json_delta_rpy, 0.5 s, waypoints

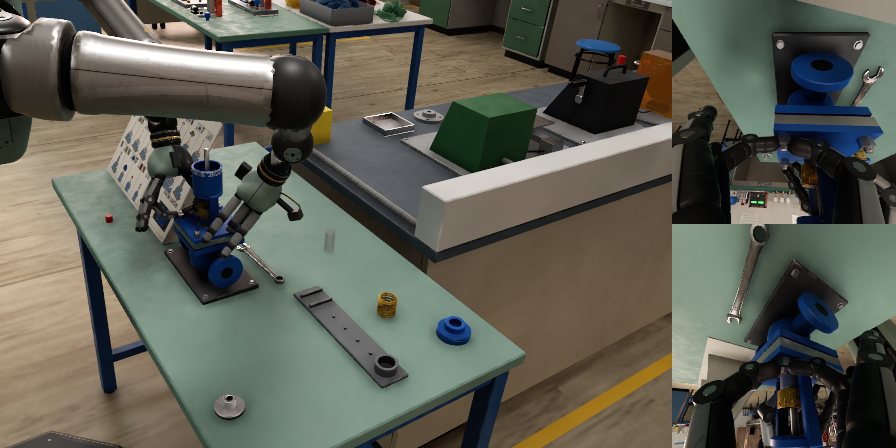R 478 -46 124, -29 39 -87, -80 -60 0, 7, tips 0 -13 129, 23 89 140, 0 12 131, -23 82 144. L 394 35 121, -4 -49 -87, 100 -8 0, 7, tips 0 13 128, 23 -81 144, 0 -12 130, -23 -81 144. Base. Camera -9 -1039 778, 51 70 -50, 83 -56 7

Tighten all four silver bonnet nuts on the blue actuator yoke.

{"right": {"position": {"x": 0.3, "y": 0.2, "z": 0.6}, "rotation": {"roll": 0.0, "pitch": 0.0, "yaw": -0.2}, "grip": 0.00, "thumb": {"thumb_x": 0.0, "thumb_y": 22.7, "thumb_z": -19.8}, "index": {"index_x": 0.0, "index_y": 0.2, "index_z": 0.0}, "middle": {"middle_x": 0.0, "middle_y": -37.4, "middle_z": -36.7}, "ring": {"ring_x": 0.0, "ring_y": -0.3, "ring_z": 0.2}}, "left": {"position": {"x": 0.2, "y": 0.7, "z": 0.5}, "rotation": {"roll": -0.1, "pitch": -0.1, "yaw": 0.0}, "grip": 0.00, "thumb": {"thumb_x": 0.0, "thumb_y": -22.1, "thumb_z": -17.0}, "index": {"index_x": 0.0, "index_y": 2.2, "index_z": 1.1}, "middle": {"middle_x": 0.0, "middle_y": 34.9, "middle_z": -33.0}, "ring": {"ring_x": 0.0, "ring_y": 2.8, "ring_z": 1.4}}, "base": {"forward": 0.0, "left": 0.2, "turn_left": 0.0}}
